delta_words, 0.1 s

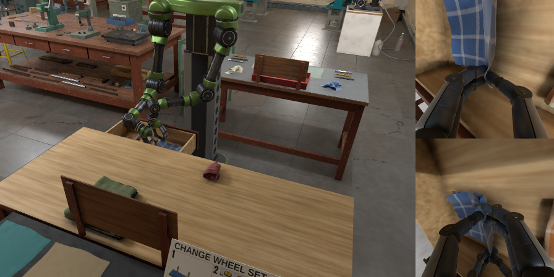R -300 1132 1686, 48 86 -19, -80 51 32, 0, tips 0 -9 145, 12 3 147, -12 3 146. L -254 1132 1799, 50 84 -19, -79 54 31, 0, tips 0 11 145, 12 -4 147, -12 -3 146. Base. Camera 1832, 2 53 85, 100 -3 0

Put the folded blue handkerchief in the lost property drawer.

R left 6 down 14 tipaway 0 open 1t500529482i500477487m500477487 L left 4 down 16 away 4t500473485i500525485m500522487 B500500500
